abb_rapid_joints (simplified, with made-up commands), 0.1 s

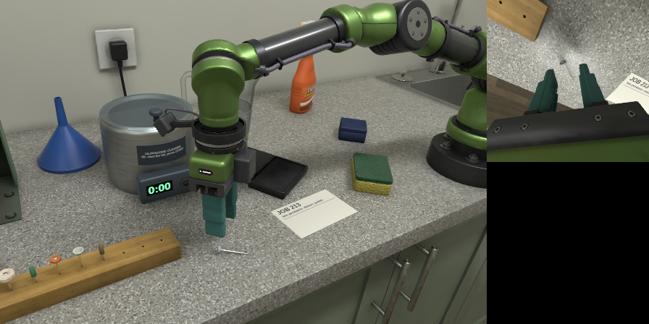R joints -8 68 22 34 -49 97 -158, 580 156 60, -3 2 -100, -52 -85 0, 34. Camera 664 588 419, -22 -83 -51, -97 23 5
MoveAbsJ [-8.0,68.2,22.4,34.2,-49.0,97.4,-158.2], v10, fine, tool0;
g_MoveTo 34.2;

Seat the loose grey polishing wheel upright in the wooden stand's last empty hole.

MoveAbsJ [-9.1,71.1,22.8,30.2,-50.8,99.1,-170.4], v200, fine, tool0;
